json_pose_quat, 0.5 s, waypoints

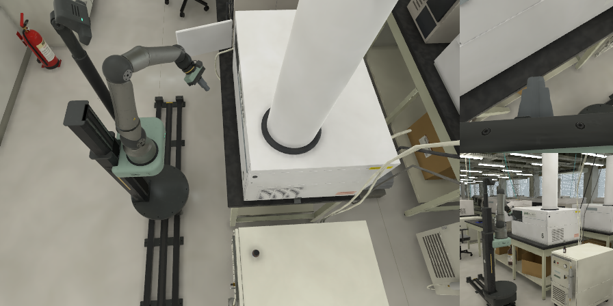R 387 254 1054, 56 -29 -78, -46 -89 0, 0. Base. Camera 432 -654 2174, 4 43 -90, 100 -5 2
{"arm": {"position": [0.387, 0.254, 1.054], "rotation": [0.078, 0.916, -0.222, 0.325], "gripper": 0.000}, "base": [0.000, 0.000, 0.000]}

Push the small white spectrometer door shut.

{"arm": {"position": [0.309, 0.424, 1.135], "rotation": [0.054, 0.935, -0.159, 0.313]}}
